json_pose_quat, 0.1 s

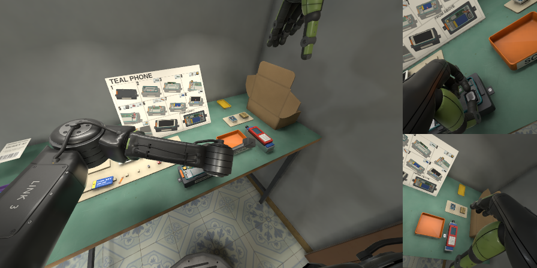R 421 -255 419, 0 0 -100, 100 0 0, 96, tips 15 -12 123, 21 106 124, 4 106 125, -13 107 122, -28 104 102. L 412 -106 40, 7 -17 -98, -97 -25 -3, 9, tips 18 -30 107, 18 -62 109, 6 -45 64, -10 -41 57, -22 -42 52. Base. Head -10 42. Camera 104 -15 484, 73 -12 -67, -17 -99 0
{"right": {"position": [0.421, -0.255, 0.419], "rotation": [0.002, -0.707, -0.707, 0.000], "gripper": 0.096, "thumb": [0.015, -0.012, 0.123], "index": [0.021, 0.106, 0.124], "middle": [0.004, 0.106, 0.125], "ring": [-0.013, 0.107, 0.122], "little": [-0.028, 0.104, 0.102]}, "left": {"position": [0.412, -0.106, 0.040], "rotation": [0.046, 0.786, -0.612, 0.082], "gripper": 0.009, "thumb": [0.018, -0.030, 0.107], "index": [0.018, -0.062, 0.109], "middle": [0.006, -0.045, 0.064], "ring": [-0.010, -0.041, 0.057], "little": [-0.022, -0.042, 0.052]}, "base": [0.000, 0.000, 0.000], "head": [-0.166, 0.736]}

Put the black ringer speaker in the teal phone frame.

{"right": {"position": [0.421, -0.256, 0.419]}, "left": {"position": [0.413, -0.108, 0.038], "rotation": [0.045, 0.786, -0.612, 0.081], "gripper": 0.000, "thumb": [0.018, -0.033, 0.105], "index": [0.019, -0.056, 0.106], "middle": [0.006, -0.045, 0.065], "ring": [-0.010, -0.041, 0.058], "little": [-0.021, -0.042, 0.052]}}
